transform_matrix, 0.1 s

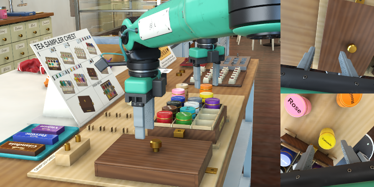R 465 -187 107, 0 0 -100, -70 -71 0, 61. L 509 348 132, 0 0 -100, -1 -100 0, 55. Base. Camera 231 1196 451, 31 -92 -26, -95 -31 -3
right matrix: 0.710 -0.704 0.002 0.465 -0.704 -0.710 -0.002 -0.187 0.003 0.000 -1.000 0.107; gripper: 0.061
left matrix: 1.000 -0.008 0.004 0.509 -0.008 -1.000 0.001 0.348 0.004 -0.001 -1.000 0.132; gripper: 0.055
base: 0.000 0.000 0.000

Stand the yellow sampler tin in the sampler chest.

right matrix: 0.710 -0.704 0.002 0.464 -0.704 -0.710 -0.002 -0.187 0.002 0.000 -1.000 0.088
